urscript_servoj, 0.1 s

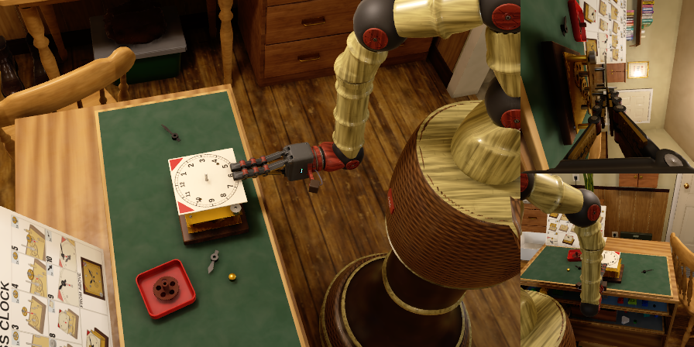R joints 22 25 86 75 -37 -96 87, 574 -45 116, 97 24 2, -2 -1 100, 2. Torso joints 389. Base. Camera 556 718 1220, -3 -57 -82, -100 1 3
servoj([0.3912, 0.4334, 1.4925, 1.3051, -0.6396, -1.6688, 1.5173])
rq_move(250)
set_torso([0.389])
set_base([0.000, 0.000, 0.0000])

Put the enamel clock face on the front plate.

servoj([0.3928, 0.4523, 1.4945, 1.2878, -0.6413, -1.6759, 1.5149])
rq_move(255)
